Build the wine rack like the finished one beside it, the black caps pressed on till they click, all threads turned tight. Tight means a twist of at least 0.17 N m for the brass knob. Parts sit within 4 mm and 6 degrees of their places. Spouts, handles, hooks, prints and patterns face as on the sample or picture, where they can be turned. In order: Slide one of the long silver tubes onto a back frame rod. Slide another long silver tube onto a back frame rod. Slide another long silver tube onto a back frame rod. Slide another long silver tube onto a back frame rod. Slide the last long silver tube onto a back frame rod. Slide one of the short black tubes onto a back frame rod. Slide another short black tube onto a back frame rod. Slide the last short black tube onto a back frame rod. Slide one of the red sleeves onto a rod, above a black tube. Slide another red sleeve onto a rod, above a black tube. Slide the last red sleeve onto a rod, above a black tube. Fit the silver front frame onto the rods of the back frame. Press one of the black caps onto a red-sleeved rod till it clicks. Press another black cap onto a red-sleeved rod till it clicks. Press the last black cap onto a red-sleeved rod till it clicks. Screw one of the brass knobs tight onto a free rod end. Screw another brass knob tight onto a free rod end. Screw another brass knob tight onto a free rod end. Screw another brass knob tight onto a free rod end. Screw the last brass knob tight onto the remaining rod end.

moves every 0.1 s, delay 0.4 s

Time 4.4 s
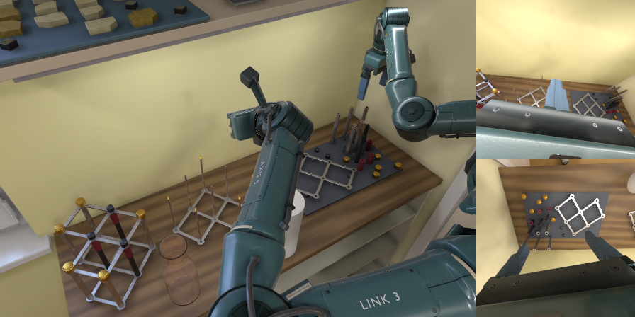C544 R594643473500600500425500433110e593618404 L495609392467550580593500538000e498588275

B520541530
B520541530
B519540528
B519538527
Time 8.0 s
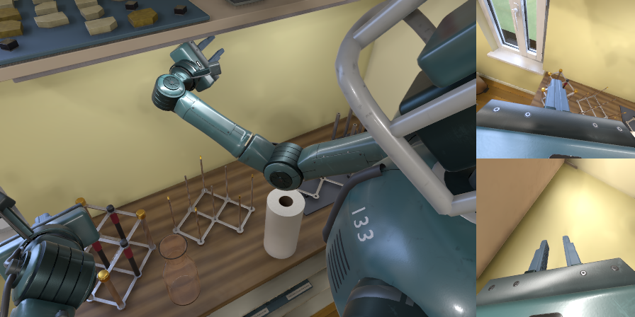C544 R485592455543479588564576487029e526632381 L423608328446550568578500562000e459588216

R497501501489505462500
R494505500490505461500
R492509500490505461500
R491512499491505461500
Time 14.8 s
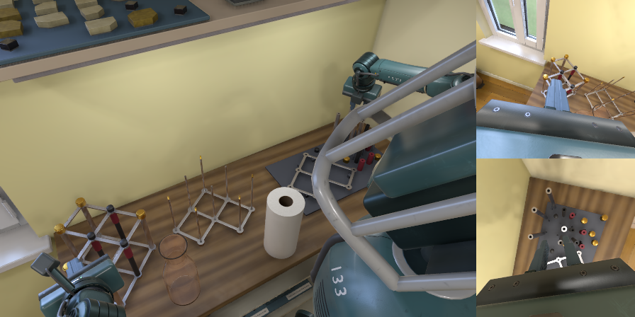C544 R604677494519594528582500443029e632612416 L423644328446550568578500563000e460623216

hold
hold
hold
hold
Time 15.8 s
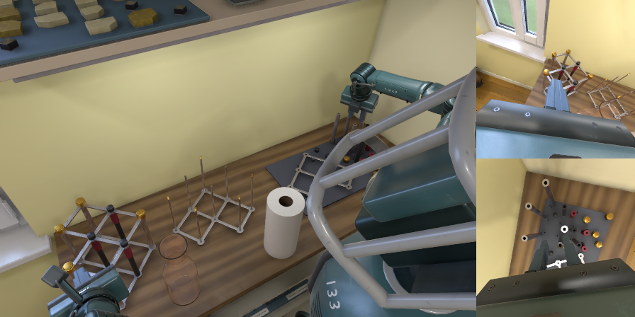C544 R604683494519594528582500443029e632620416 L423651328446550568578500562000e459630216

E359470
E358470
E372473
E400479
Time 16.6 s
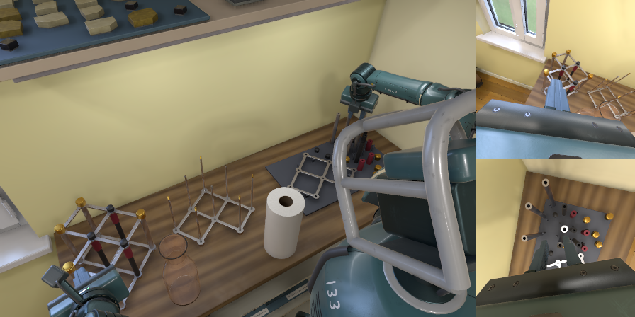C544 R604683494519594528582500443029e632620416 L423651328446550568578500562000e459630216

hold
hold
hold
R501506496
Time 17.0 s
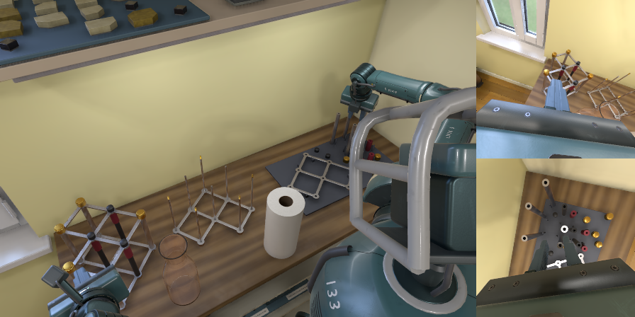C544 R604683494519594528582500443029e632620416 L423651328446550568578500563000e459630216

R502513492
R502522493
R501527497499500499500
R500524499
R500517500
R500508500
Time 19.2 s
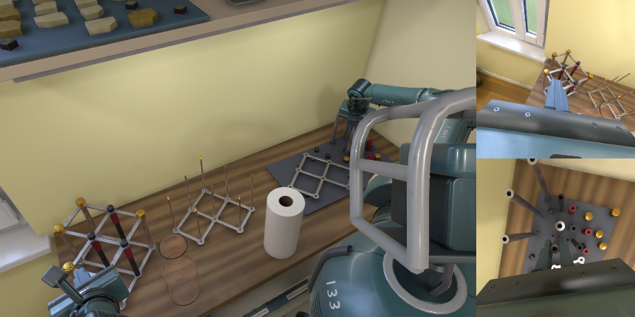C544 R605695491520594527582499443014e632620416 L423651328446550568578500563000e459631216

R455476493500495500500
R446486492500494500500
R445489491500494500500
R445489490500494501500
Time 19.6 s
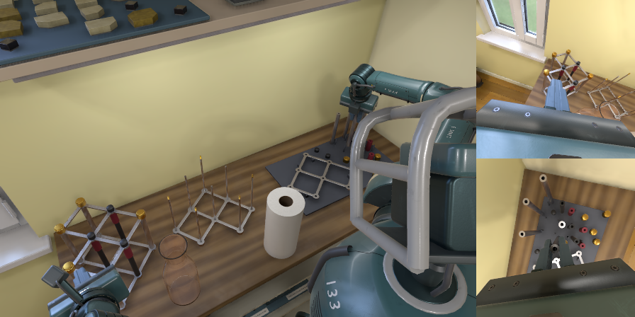C544 R601678491520594528582499443014e632619416 L423651328446550568578500563000e459630216

R445489490500495501500
R445488489500495500500
R445489487500494500500
R446488486500494500500e459516512
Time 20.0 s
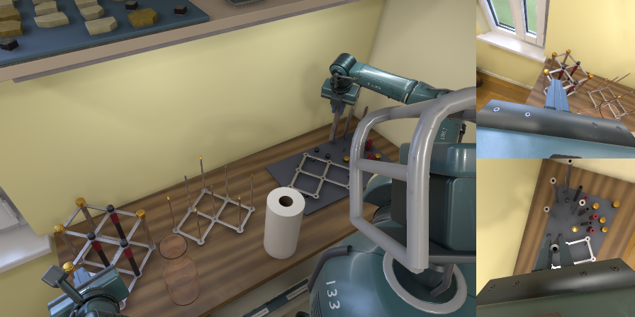C544 R582672488518594529586499450014e626624421 L423651328446550568578500563000e459630216

R446488485500494500500e457510510
R446488485500494500500
R447488483500494500500
R448488481500494500500
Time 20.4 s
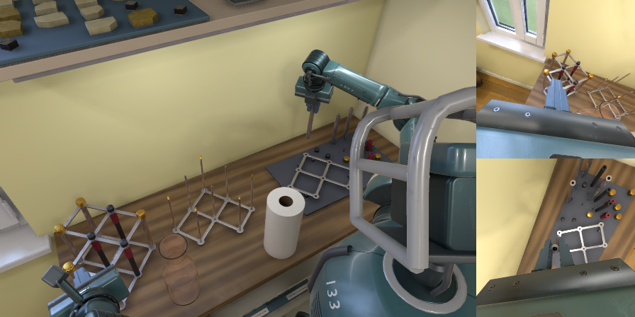C544 R556667484515594530591499458014e607636430 L423651328446550568578500563000e459630216

R448488480500494501500e458495501
R448488479500494501500e462484500
R449487477501495500500e463477498
R450487476501495500500e463477496
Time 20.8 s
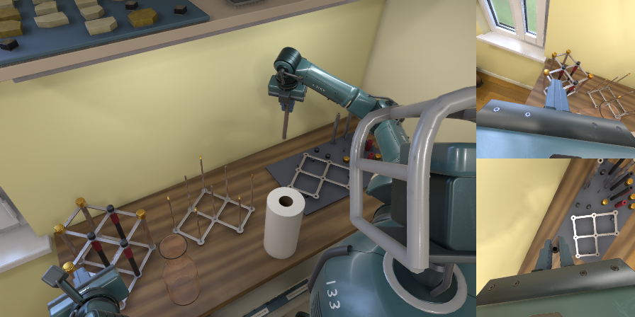C544 R534662478512594531594499466014e588638433 L423651328446550568578500563000e459630216

R450487475500494501500e464477493 Le499498500
R451488474500494501500e461481490
R452487473500494500500e461482486
R452488471500494500500e461481483
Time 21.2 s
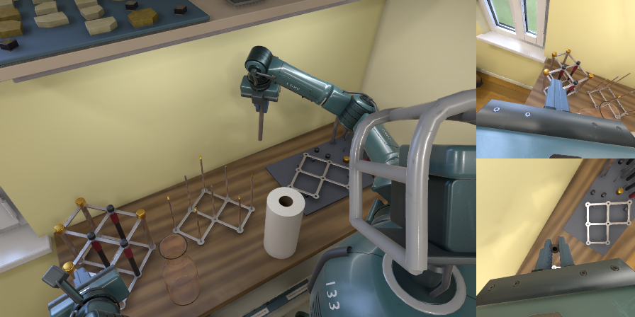C544 R512657470510594533596499473014e572630432 L423651328446550568578500563000e459630216

R453488471500494500500e459485479
R453487470500494501500
R456490471500494500500
R465497478500496500500
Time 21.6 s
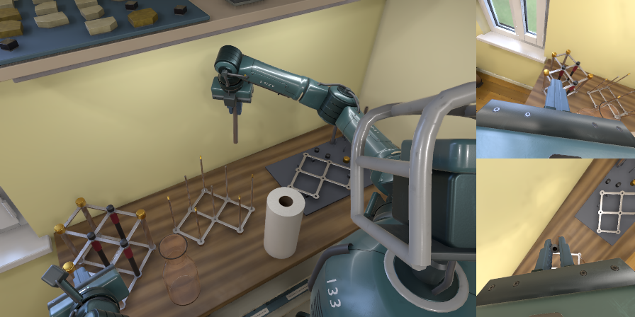C544 R491652460507594533598499481014e555622427 L423651328446550568578500563000e459631216

R477505486500497501500
R490507494
hold
R500500500500500500500
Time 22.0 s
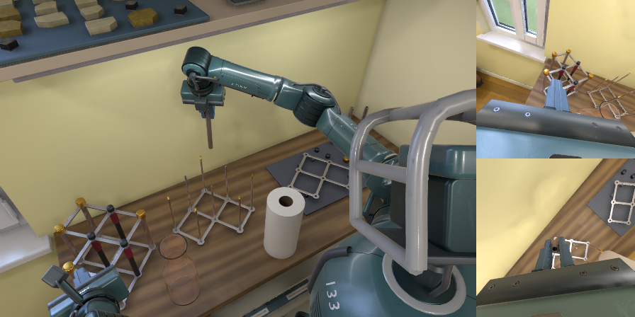C544 R472647449504594533599499489014e539618417 L423651328446550568578500563000e459631216

R500499500
hold
hold
hold
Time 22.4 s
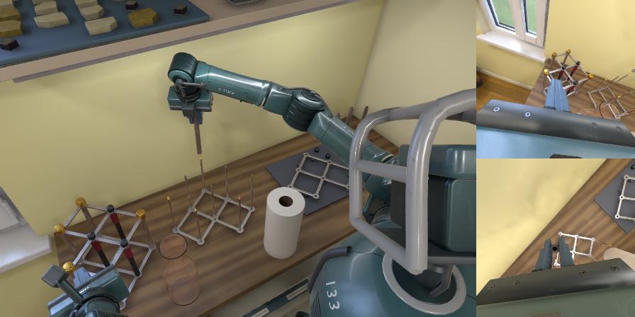C544 R468649446503594533600500491014e537619416 L423651328446550568578500562000e459631216

hold
R501500500
hold
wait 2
R500503501
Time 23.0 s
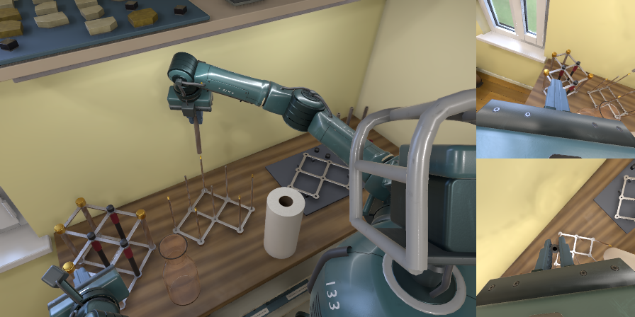C544 R468649446503594533600500491014e537619416 L423651328446550568578500563000e459631216

R500506501
R500507501
R500507501
R500509500
R500511500
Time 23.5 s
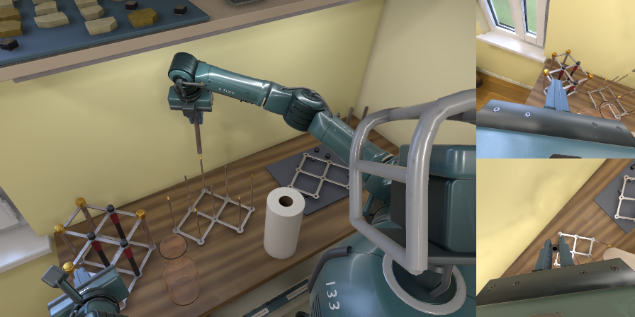C544 R468650447503594533600500491014e537619416 L423651327446550568578500563000e459631216

R500508500
hold
hold
hold
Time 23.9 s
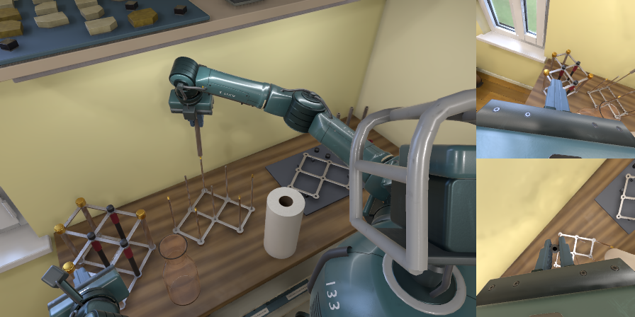C544 R468653447503594533600500491014e538621417 L423651328446550568578500563000e459631216

R500508500
R500518500
R500531500
R500538500
R500542500
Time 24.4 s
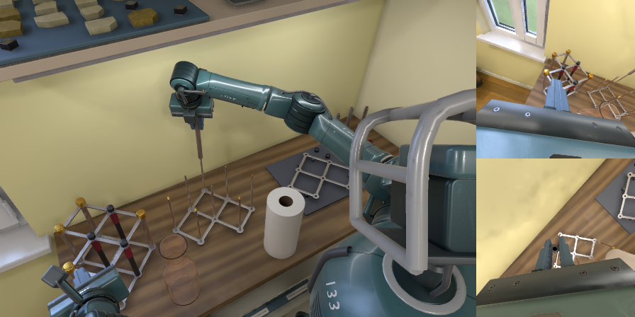C544 R468655447503594534600500491014e538622417 L423651328446550568578500563000e459631216

R500542500
R500542500
R500542500
R500539500
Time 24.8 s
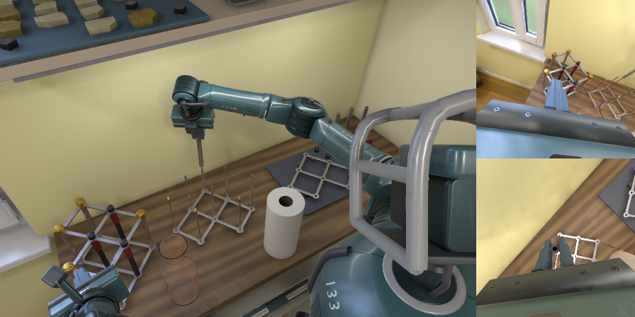C544 R468669447503594534600500491014e540630419 L423651328446550568578500562000e459631216

R500533500
R500523500
R500514500
R500506500
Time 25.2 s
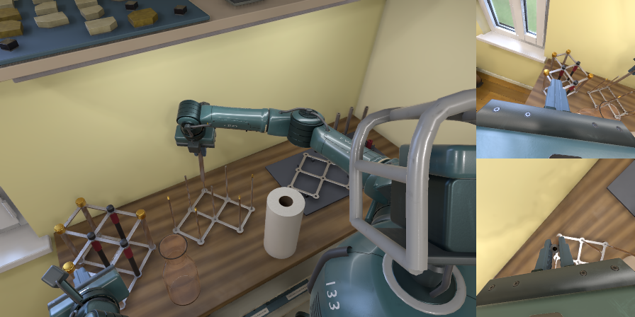C544 R468684447503594534600500491014e540636419 L423651328446550568578500563000e459631216

hold
hold
R500500500501500499515
hold
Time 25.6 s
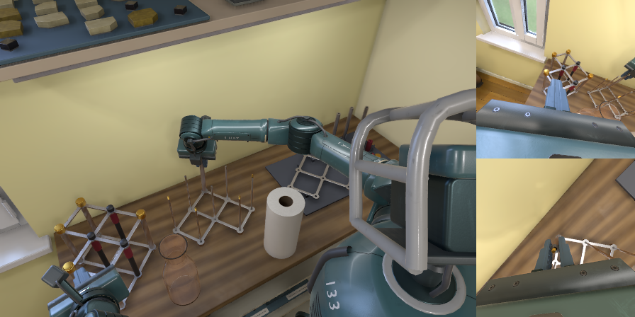C544 R468695447503594534600500491014e540641419 L423651328446550568578500563000e459631216

R500500499500500500500
hold
R500500500
hold
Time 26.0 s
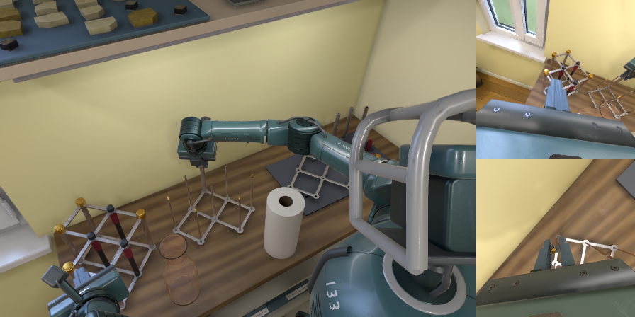C544 R468695447504594534600499491025e540641418 L423651328446550568578500563000e459631216

hold
hold
R500485500
R501470500
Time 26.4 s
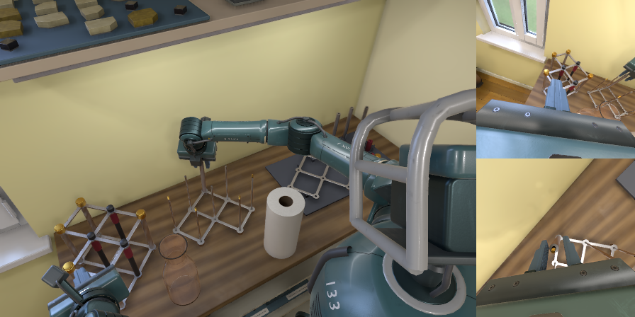C544 R468695447504594534600500491029e540641419 L423651328446550568578500563000e459631216

R504456503
R511456507
R527470516501500500500
R543490524
R552501530501501500500
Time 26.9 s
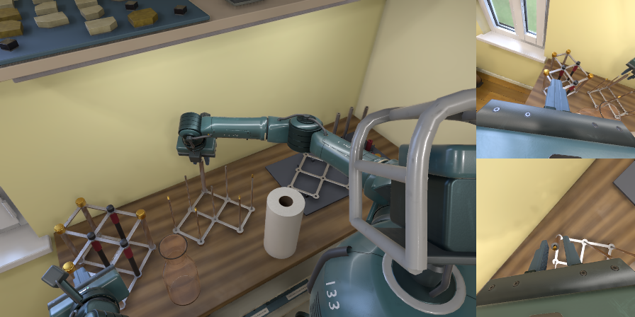C544 R469687447503594534600500491029e541636420 L423651328446550568578500563000e459631216

R552503530501500500500
R552502529502500499500
R552502529502500499500
R552503530
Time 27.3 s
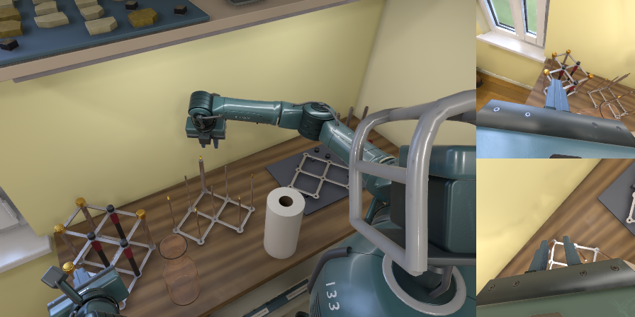C544 R482677454503594535600500491029e556634428 L423651328446550568578500562000e459631216

R551503530501500500500
R552502530502500500500
R552502529
R552502529502500500500
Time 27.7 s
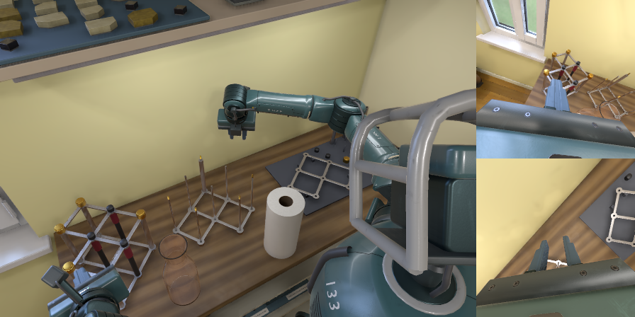C544 R504678465504593538600500491029e577634433 L423651328446550568578500562000e459631216

R552502529
R551502529502500499500
R552502530
R552503530501500500500
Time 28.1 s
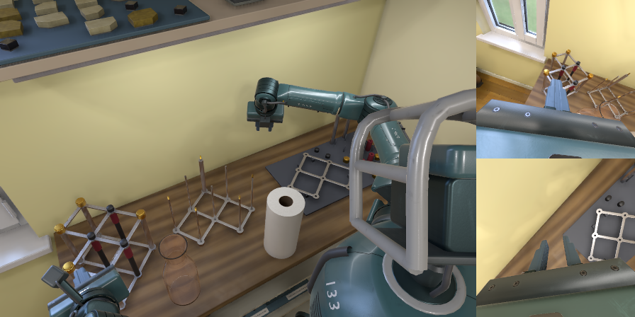C544 R526679476503592539600500491029e597634432 L423651328446550568578500562000e459631216

R552502530502500500500
R552502529
R552502529502500500500
R552502529
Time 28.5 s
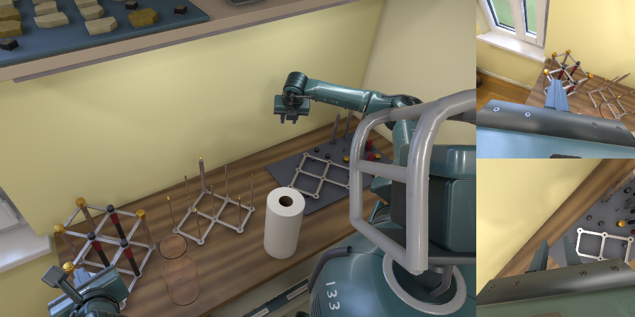C544 R548680488504591541600500491029e612632428 L423651328446550568578500562000e459631216

R552502529502500500500
R551502529
R552502529502500499500
R552503529
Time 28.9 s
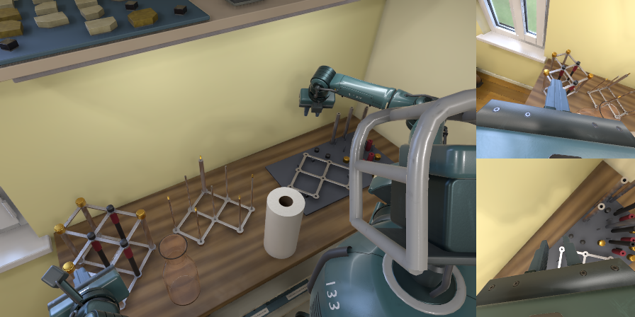C544 R570681499504590543600500491029e622630423 L423651328446550568578500562000e459631216

R550505528502500500500
R540508522
R528509515
R513506508501500499500
